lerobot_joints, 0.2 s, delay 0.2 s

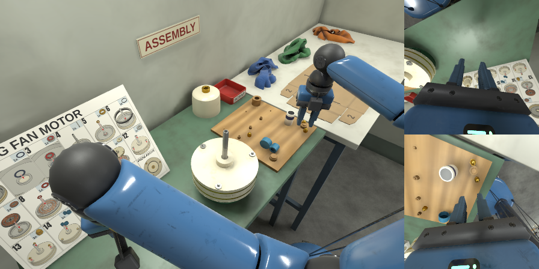R joints 12 -9 109 0 -100 -131, 374 -275 85, 0 1 -100, -87 -50 -1, 27. L joints 23 3 112 7 -111 -50, 440 340 176, 13 -7 -99, 50 87 0, 34. Torso joints 788. Base. Camera 198 372 618, 51 -49 -71, -72 -70 -3
{"right_j1.pos": 11.7, "right_j2.pos": -8.9, "right_j3.pos": 109.2, "right_j4.pos": 0.4, "right_j5.pos": -100.2, "right_j6.pos": -131.5, "right_grip.pos": 28, "left_j1.pos": 23.0, "left_j2.pos": 3.3, "left_j3.pos": 112.5, "left_j4.pos": 7.2, "left_j5.pos": -110.5, "left_j6.pos": -50.1, "left_grip.pos": 36, "t1.pos": 788.3, "forward.pos": 0.0, "left.pos": 0.0, "turn_left.pos": 0.0}

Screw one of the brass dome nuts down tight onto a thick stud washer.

{"right_j1.pos": 17.7, "right_j2.pos": -8.1, "right_j3.pos": 103.5, "right_j4.pos": 0.0, "right_j5.pos": -95.6, "right_j6.pos": -148.3, "right_grip.pos": 28, "left_j1.pos": 23.0, "left_j2.pos": 3.3, "left_j3.pos": 112.5, "left_j4.pos": 7.2, "left_j5.pos": -110.5, "left_j6.pos": -50.1, "left_grip.pos": 36, "t1.pos": 788.3, "forward.pos": 0.1, "left.pos": 0.1, "turn_left.pos": 0.0}
